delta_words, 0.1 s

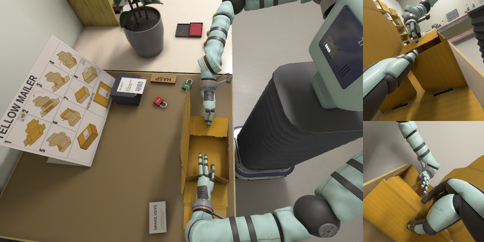R 60 609 296, -5 92 -39, -11 -40 -91, 24, tips 13 15 105, 12 67 105, 5 36 63. L 56 674 95, 29 85 43, 21 38 -90, 24, tips 42 -88 63, 22 -121 81, 3 -130 85. Base. Camera 680, -6 90 44, 100 7 0

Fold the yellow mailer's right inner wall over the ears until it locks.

R left 2 down 8 near 2 tipaway 9 tipright 1 close 1t500500501i501498501m500500500 L right 2 down 8 tipright 1 close 1t499500500i500500500m499501502 B500500500
